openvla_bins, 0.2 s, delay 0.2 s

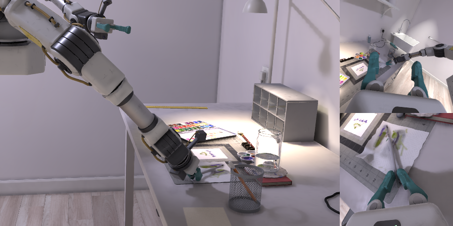R 70 174 1311, 42 53 74, 79 18 -59, 4. L -168 -269 1488, 70 27 -66, -69 6 -72, 72. Camera 505, 4 -97 -24

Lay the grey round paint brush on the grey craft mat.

128 128 128 128 128 128 85 128 128 128 128 128 128 255
